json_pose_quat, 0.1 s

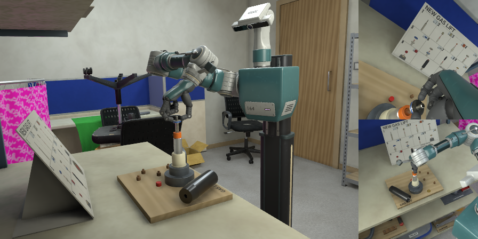R 531 -42 219, 1 0 -100, 87 -50 1, 12, tips 17 28 107, 18 65 108, 6 45 65, -10 42 57, -21 42 52. Camera 1146 587 384, -70 -70 -17, -70 71 -5
{"arm": {"position": [0.531, -0.042, 0.219], "rotation": [0.003, 0.865, 0.502, 0.004], "gripper": 0.012, "thumb": [0.017, 0.028, 0.107], "index": [0.018, 0.065, 0.108], "middle": [0.006, 0.045, 0.065], "ring": [-0.010, 0.042, 0.057], "little": [-0.021, 0.042, 0.052]}}

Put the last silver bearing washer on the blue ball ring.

{"arm": {"position": [0.531, -0.043, 0.240], "gripper": 0.017, "thumb": [0.016, 0.024, 0.107], "index": [0.017, 0.070, 0.108], "middle": [0.006, 0.045, 0.067], "ring": [-0.010, 0.041, 0.059], "little": [-0.021, 0.041, 0.053]}}
